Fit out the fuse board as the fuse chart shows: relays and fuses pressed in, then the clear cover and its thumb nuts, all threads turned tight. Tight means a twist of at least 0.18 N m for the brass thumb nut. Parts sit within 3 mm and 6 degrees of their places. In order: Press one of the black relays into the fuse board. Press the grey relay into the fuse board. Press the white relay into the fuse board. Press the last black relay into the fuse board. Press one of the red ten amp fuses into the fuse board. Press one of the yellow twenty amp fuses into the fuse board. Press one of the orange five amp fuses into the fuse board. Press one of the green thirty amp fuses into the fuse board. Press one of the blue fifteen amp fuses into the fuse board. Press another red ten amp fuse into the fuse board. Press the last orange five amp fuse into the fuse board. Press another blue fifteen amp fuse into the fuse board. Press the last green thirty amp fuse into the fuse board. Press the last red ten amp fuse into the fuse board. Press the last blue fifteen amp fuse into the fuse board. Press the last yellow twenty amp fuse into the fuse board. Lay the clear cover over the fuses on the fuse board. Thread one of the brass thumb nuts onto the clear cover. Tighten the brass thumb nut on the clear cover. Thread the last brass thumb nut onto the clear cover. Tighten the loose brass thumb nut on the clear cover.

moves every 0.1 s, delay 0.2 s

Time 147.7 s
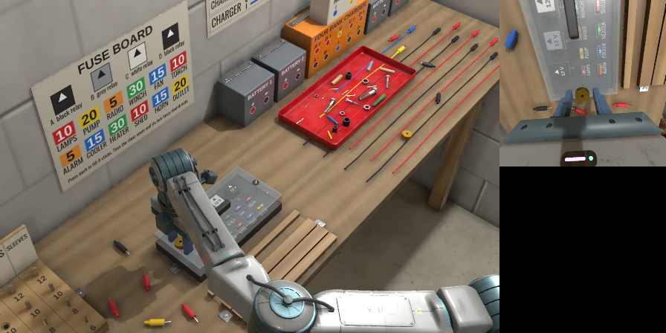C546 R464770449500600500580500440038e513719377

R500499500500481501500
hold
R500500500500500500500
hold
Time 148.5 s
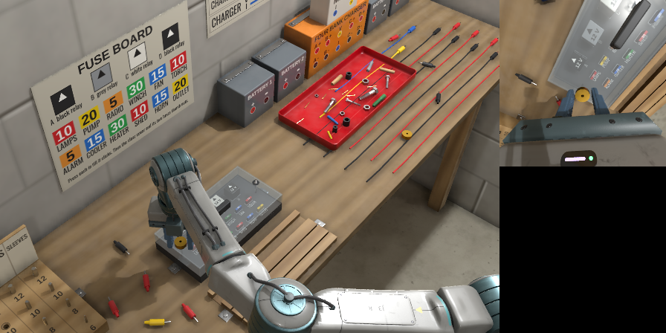C546 R463770449500600500600500492024e513718377

hold
R500500500500515500500
R500500500500537500500e499502501
R500500500500552500500e499505500
R501500500500556500500
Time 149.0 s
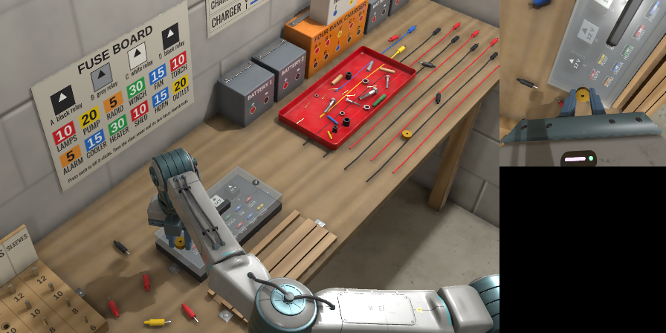C546 R463770449500600500597500476024e513718377

R501500500500556499500e499505501
R501500500500556499500
R501500500500557499500e499504502
R502500500500557500500e499505500
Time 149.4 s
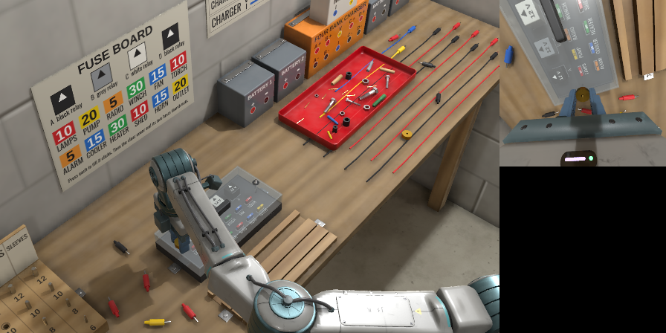C546 R463770449500600500550501413024e513720377

R502500499499557500500
R502500499499557500500e499503501
R502500499499557499500
R502500499499556499500e500503501
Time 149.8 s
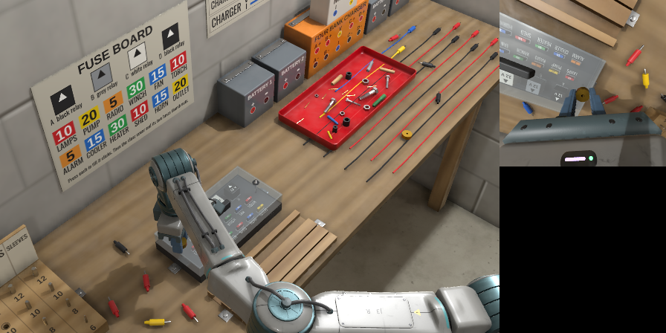C546 R463770450500600501479501402024e512721377

R501500498499556500500
R501500498499557500500e499505501
R501500498499557500500
R501500498499556500500e500504499
